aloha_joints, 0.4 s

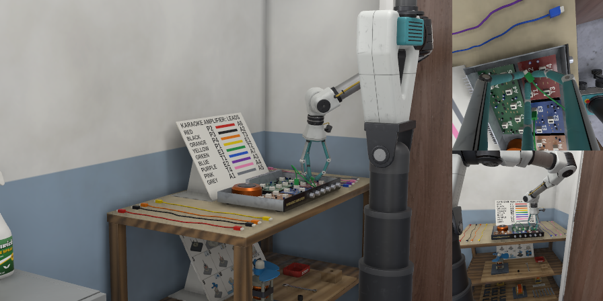R joints 85 76 -118 107 67 -57 -98, 482 -514 890, 11 -11 -99, -73 67 -16, 22, tips 0 -16 199, 16 9 199, -15 9 200. Torso joints 497. Base. Camera -606 1649 1345, 55 -82 -15, -83 -56 0
[1.482, 1.329, -2.065, 1.860, 1.171, -0.998, -1.705, 0.13, 0.000, -0.016, 0.199, 0.016, 0.009, 0.199, -0.015, 0.009, 0.200, 0.497, 0.000, 0.000, 0.000]

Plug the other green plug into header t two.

[1.486, 1.329, -2.061, 1.857, 1.177, -1.003, -1.710, 0.13, 0.000, -0.017, 0.200, 0.015, 0.009, 0.200, -0.015, 0.009, 0.200, 0.497, 0.000, 0.000, 0.000]
